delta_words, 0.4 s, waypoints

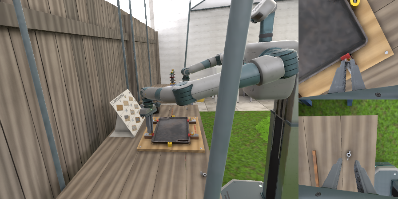R 321 483 1667, 0 100 0, 94 0 -33, 34. L -34 519 1099, 0 100 0, -54 0 -84, 12. Base. Camera 1372, -2 27 96, 100 8 0

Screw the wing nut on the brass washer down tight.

R right 0 L right 0 cw 59 close 1 B500500500
